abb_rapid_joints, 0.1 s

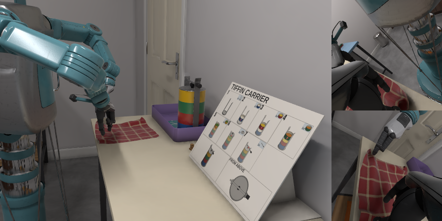R joints 81 33 -112 121 35 -42 46, 347 -22 829, -1 0 -100, 42 91 0, 21, tips 15 22 124, 15 71 125, 6 43 74. L joints 91 57 -121 120 103 -35 -60, 313 167 831, 0 0 -100, 25 97 0, 20, tips 15 -22 124, 15 -72 125, 6 -43 74. Torso joints 309. Base. Camera 436 -1185 1232, 12 96 -27, 99 -12 2
T_ROB_R: MoveAbsJ [81.2,33.5,-112.2,121.4,34.7,-41.9,45.6], vmax, fine, tool0;
T_ROB_R: g_MoveTo 20.5;
T_ROB_R: Set_thumb [15.5,21.8,124.1];
T_ROB_R: Set_index [15.3,71.3,125.2];
T_ROB_R: Set_middle [6.0,43.4,74.2];
T_ROB_L: MoveAbsJ [90.7,56.6,-121.3,119.6,102.9,-34.6,-59.8], vmax, fine, tool0;
T_ROB_L: g_MoveTo 20.3;
T_ROB_L: Set_thumb [15.1,-22.3,124.3];
T_ROB_L: Set_index [15.1,-71.8,125.3];
T_ROB_L: Set_middle [5.8,-43.4,74.1];
Set_torso [308.9];
Set_base [0.0,0.0,0.0];

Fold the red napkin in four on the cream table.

T_ROB_R: MoveAbsJ [84.8,32.9,-111.2,122.1,39.4,-43.9,46.4], vmax, fine, tool0;
T_ROB_R: g_MoveTo 21.2;
T_ROB_R: Set_thumb [15.6,22.0,124.1];
T_ROB_R: Set_index [15.3,72.3,125.2];
T_ROB_R: Set_middle [5.9,43.6,73.8];
T_ROB_L: MoveAbsJ [94.6,58.1,-121.3,121.5,101.3,-35.0,-51.5], vmax, fine, tool0;
T_ROB_L: g_MoveTo 21.4;
T_ROB_L: Set_thumb [15.0,-21.7,124.5];
T_ROB_L: Set_index [15.1,-72.3,125.7];
T_ROB_L: Set_middle [5.7,-43.7,74.5];
